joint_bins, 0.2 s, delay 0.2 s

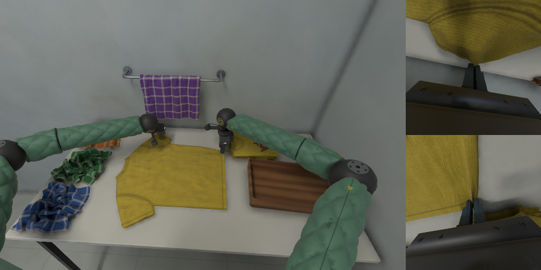R joints 96 43 -99 92 -88 83 -42, 868 -237 16, 4 0 -100, 100 0 4, 5. L joints 91 35 -96 93 52 -66 69, 974 117 31, 65 0 -76, 0 100 0, 3. Torso joints 474. Base. Camera 106 -163 745, 77 3 -64, 5 -100 2

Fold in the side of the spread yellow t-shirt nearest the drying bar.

131 132 128 136 121 124 133 16 137 131 125 135 135 124 130 1 124 128 128 128
